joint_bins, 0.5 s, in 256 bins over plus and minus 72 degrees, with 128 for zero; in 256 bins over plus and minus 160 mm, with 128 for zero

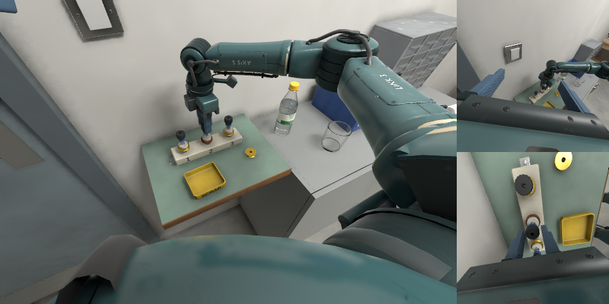R joints 87 34 -94 80 -92 84 133, 543 -183 109, 2 0 -100, -100 -5 -2, 34. L joints 81 48 -36 127 -104 71 26, 435 90 476, 67 -67 -33, -73 -68 -10, 110. Torso joints 437. Base. Head -27 49. Camera 99 -36 512, 58 -30 -75, -46 -89 0

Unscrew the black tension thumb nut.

128 128 127 128 129 128 183 78 128 128 128 128 128 128 128 255 128 128 128 128 128 128
